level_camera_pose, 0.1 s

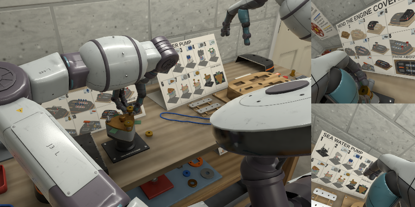R 319 288 1009, 0 100 0, -39 0 92, 119, tips 21 -12 152, 30 128 154, 6 128 154. L -102 476 781, -4 100 0, 97 4 -24, 20, tips 21 -36 153, 34 -77 154, 9 -76 154. Camera 632, -1 51 86, 100 2 0
R580572502500600500461500592119t500500500i500500500m500500500 L475619445496600500597504476020t500500500i500500500m500500500

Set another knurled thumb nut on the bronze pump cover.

Ri500499501 L474619445496600500591504459005t502486496i499508498m500507498
